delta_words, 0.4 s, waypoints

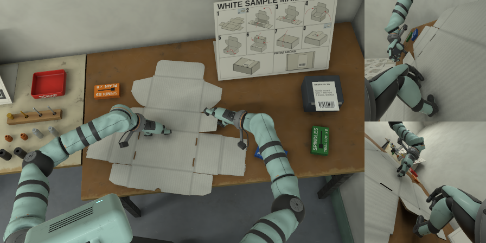R 4 1157 559, -44 86 26, -74 -51 44, 24, tips 13 14 90, 13 65 91, 5 37 62. L -194 1188 519, 2 99 14, -100 2 -2, 26, tips 14 -12 90, 13 -66 91, 5 -36 62. Base. Camera 1189, -8 90 43, 100 9 0

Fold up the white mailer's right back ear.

R left 12 up 22 away 2 tipaway 6 tipleft 10 open 1t504499501i500500500m500500500 L left 1 down 10 near 1 ccw 1 open 2t501499502i499496502m500500500 B500501500
